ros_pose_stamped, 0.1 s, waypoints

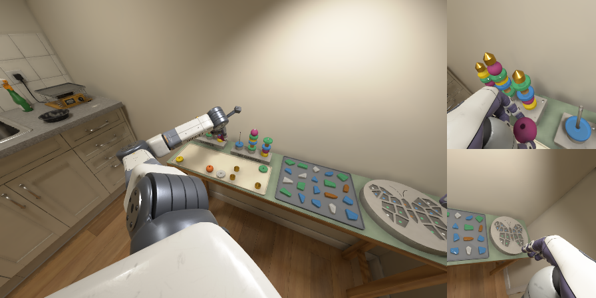R 477 31 424, 0 0 -100, 100 0 0, 96, tips 15 -12 123, 21 106 124, 4 106 125, -13 107 122, -28 104 102. L 396 668 142, 33 -1 -95, -2 -100 0, 20, tips 15 -22 124, 15 -70 125, 7 -44 64, -10 -41 57, -21 -40 52. Base. Head 63 40. Camera 89 76 609, 35 68 -64, 89 -46 0
right_pose: {position: {x: 0.4770, y: 0.0309, z: 0.4239}, orientation: {x: 0.707, y: 0.707, z: 0.000, w: 0.000}}
right_gripper: {position: 0.0960}
right_thumb: {thumb_x: 0.0149, thumb_y: -0.0120, thumb_z: 0.1231}
right_index: {index_x: 0.0211, index_y: 0.1056, index_z: 0.1242}
right_middle: {middle_x: 0.0039, middle_y: 0.1063, middle_z: 0.1253}
right_ring: {ring_x: -0.0125, ring_y: 0.1067, ring_z: 0.1216}
right_little: {little_x: -0.0281, little_y: 0.1044, little_z: 0.1022}
left_pose: {position: {x: 0.3957, y: 0.6681, z: 0.1416}, orientation: {x: 0.986, y: -0.009, z: 0.166, w: 0.002}}
left_gripper: {position: 0.0203}
left_thumb: {thumb_x: 0.0149, thumb_y: -0.0216, thumb_z: 0.1243}
left_index: {index_x: 0.0148, index_y: -0.0696, index_z: 0.1251}
left_middle: {middle_x: 0.0067, middle_y: -0.0441, middle_z: 0.0636}
left_ring: {ring_x: -0.0099, ring_y: -0.0413, ring_z: 0.0568}
left_little: {little_x: -0.0213, little_y: -0.0403, little_z: 0.0517}
base: {forward: 0.0000, left: 0.0000, turn_left: 0.000}
head: {pan: 1.094, tilt: 0.694}

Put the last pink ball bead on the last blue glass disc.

right_pose: {position: {x: 0.4772, y: 0.0308, z: 0.4235}, orientation: {x: 0.707, y: 0.707, z: 0.000, w: 0.000}}
left_pose: {position: {x: 0.4740, y: 0.6593, z: 0.1819}, orientation: {x: 0.986, y: -0.004, z: 0.165, w: 0.000}}
left_gripper: {position: 0.0061}
left_thumb: {thumb_x: 0.0157, thumb_y: -0.0338, thumb_z: 0.1221}
left_index: {index_x: 0.0170, index_y: -0.0592, index_z: 0.1227}
left_middle: {middle_x: 0.0067, middle_y: -0.0445, middle_z: 0.0628}
left_ring: {ring_x: -0.0101, ring_y: -0.0425, ring_z: 0.0557}
left_little: {little_x: -0.0207, little_y: -0.0398, little_z: 0.0520}
base: {forward: -0.0001, left: -0.0002, turn_left: 0.000}
head: {pan: 1.079, tilt: 0.690}
